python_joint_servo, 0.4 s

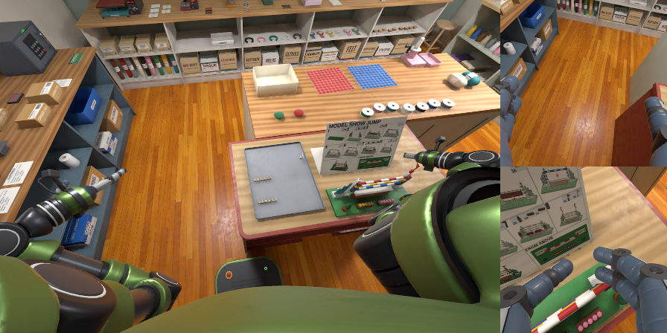R joints 69 32 73 50 -100 44, 433 -781 278, 52 -38 -77, -48 -87 11, 21, tips 0 -20 146, 12 19 147, -12 19 147. L joints 56 -1 145 76 -112 76, 420 398 459, 80 14 -58, 18 -98 0, 126, tips 0 75 145, 12 -74 147, -12 -74 147. Torso joints 823. Base. Camera 99 -14 954, 51 -8 -86, -16 -99 0
right.servo_j([1.210, 0.561, 1.267, 0.869, -1.744, 0.765])
right.gripper.move(0.021)
right.move_thumb(0.000, -0.020, 0.146)
right.move_index(0.012, 0.019, 0.147)
right.move_middle(-0.012, 0.019, 0.147)
left.servo_j([0.980, -0.015, 2.539, 1.318, -1.955, 1.321])
left.gripper.move(0.126)
left.move_thumb(0.000, 0.075, 0.145)
left.move_index(0.012, -0.074, 0.147)
left.move_middle(-0.012, -0.074, 0.147)
torso.move(0.823)
base.move(0.000, 0.000, 0.000)

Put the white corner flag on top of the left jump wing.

right.servo_j([1.068, 0.268, 1.618, 0.914, -1.600, 0.728])
right.move_index(0.012, 0.019, 0.146)
right.move_middle(-0.012, 0.018, 0.147)
left.servo_j([0.980, -0.016, 2.541, 1.319, -1.955, 1.322])
